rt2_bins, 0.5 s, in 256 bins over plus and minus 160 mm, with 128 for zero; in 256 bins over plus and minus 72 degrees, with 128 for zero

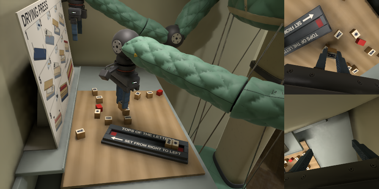R 852 -122 214, 0 0 -100, 0 -100 0, 110. L 637 271 98, 0 0 -100, 54 -84 0, 25. Camera 663 857 487, -13 -85 -51, -99 9 11

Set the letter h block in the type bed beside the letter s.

0 128 128 128 128 128 128 0 59 200 124 128 128 65 253
